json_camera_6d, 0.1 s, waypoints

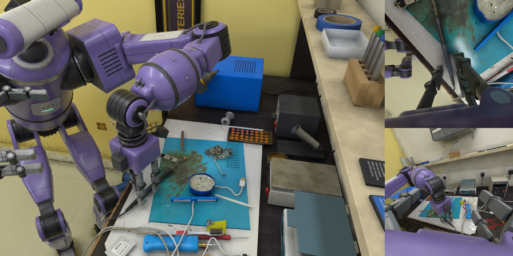R -271 -3 572, 97 -1 23, 13 86 -50, 128. L -129 154 811, 3 79 61, 81 34 -48, 32. Camera 1386, 0 -82 -58
{"right": {"position": [-0.271, -0.003, 0.572], "rotation": [0.193, -0.515, -0.836, 0.129, 0.857, -0.498], "gripper": 0.128}, "left": {"position": [-0.129, 0.154, 0.811], "rotation": [0.587, -0.507, 0.631, 0.809, 0.341, -0.478], "gripper": 0.032}}

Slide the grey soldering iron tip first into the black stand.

{"right": {"position": [-0.271, -0.003, 0.572], "rotation": [0.192, -0.515, -0.836, 0.129, 0.857, -0.498], "gripper": 0.128}, "left": {"position": [-0.129, 0.161, 0.815], "rotation": [0.575, -0.508, 0.641, 0.818, 0.331, -0.472], "gripper": 0.032}}
